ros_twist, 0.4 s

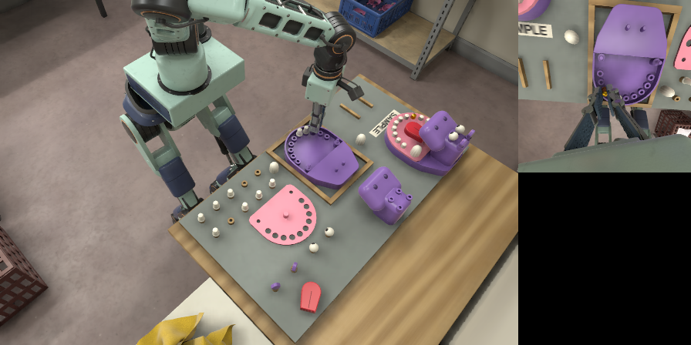R 387 150 73, 0 0 -100, 34 -94 0, 11. Base. Camera 741 -418 865, -38 38 -85, 70 71 0

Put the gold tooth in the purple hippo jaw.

twist: {linear: {x: -0.001, y: 0.002, z: -0.016}, angular: {x: 0.00, y: 0.00, z: 0.00}}
gripper: {position: 0.000}
cmd_vel: {linear: {x: 0.000, y: 0.000}, angular: {z: 0.000}}
